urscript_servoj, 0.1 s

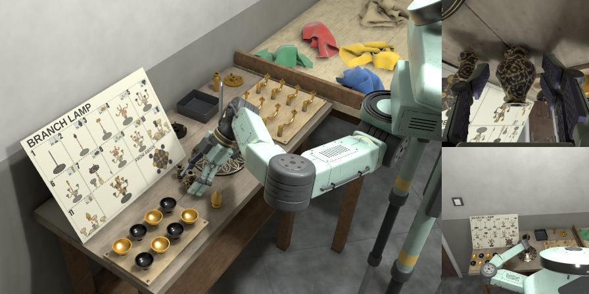R joints -61 103 96 131 120 90 68, 704 69 23, 48 38 -79, -62 78 0, 66. Torso joints 610. Base. Camera 405 1016 981, 17 -75 -64, -97 -24 2
servoj([-1.0674, 1.7972, 1.6787, 2.2924, 2.0954, 1.5670, 1.1920])
rq_move(116)
set_torso([0.610])
set_base([0.000, 0.000, 0.0000])

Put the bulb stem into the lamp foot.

servoj([-1.0685, 1.7987, 1.6795, 2.2974, 2.1034, 1.5677, 1.1857])
rq_move(188)
set_base([0.000, 0.000, 0.0001])
